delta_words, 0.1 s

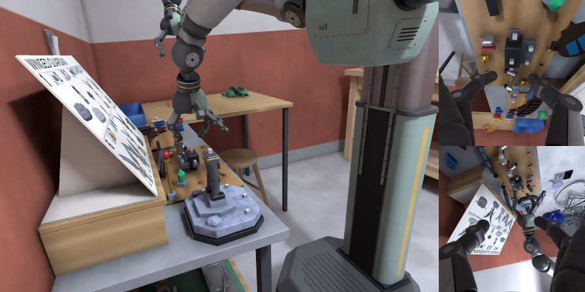R -157 -1 984, 3 81 -59, 100 -1 3, 65, tips 0 -43 145, 23 101 131, 0 40 147, -23 101 131. L -102 228 735, -11 94 31, -94 0 -33, 44, tips 0 32 145, 23 -102 130, 0 -29 146, -23 -102 130. Base. Camera 345, -3 34 94, 100 8 0

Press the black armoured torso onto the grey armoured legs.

R right 0 close 1t500500500i500502499m500500500r500502499 L left 2 down 15 away 3 open 1t500500500i500500499m500498500r500500499 B500500500
